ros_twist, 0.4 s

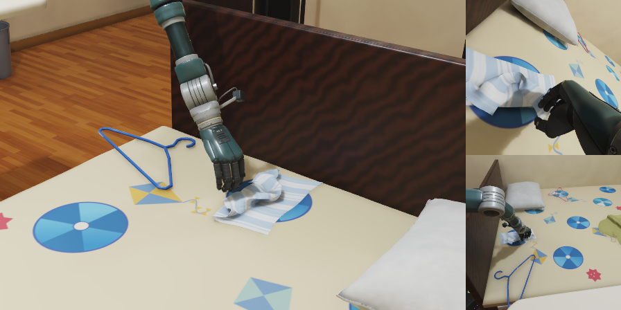R 582 -235 45, -2 4 -100, 90 43 -1, 19, tips 15 30 124, 21 64 125, 4 64 125, -12 64 122, -28 67 110. Camera 1916 -428 805, -88 13 -46, 14 99 2

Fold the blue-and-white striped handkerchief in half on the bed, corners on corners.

twist: {linear: {x: 0.012, y: -0.006, z: -0.052}, angular: {x: -0.04, y: -0.01, z: -0.05}}
gripper: {position: 0.019}
thumb: {thumb_x: 0.000, thumb_y: 0.000, thumb_z: 0.000}
index: {index_x: 0.000, index_y: 0.000, index_z: 0.000}
middle: {middle_x: 0.000, middle_y: 0.000, middle_z: 0.000}
ring: {ring_x: 0.000, ring_y: 0.000, ring_z: 0.000}
little: {little_x: 0.000, little_y: 0.000, little_z: 0.000}
